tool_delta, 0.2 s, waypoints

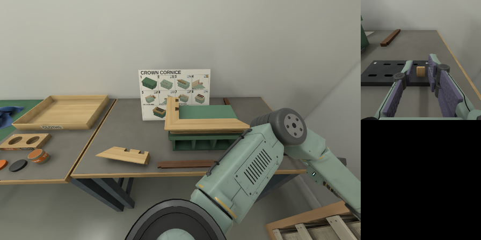R 526 485 312, -2 24 97, 100 0 2, 28. Base. Camera 1352, 0 69 72, 100 0 0

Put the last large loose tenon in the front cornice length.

R491500504500499500500 B500500500
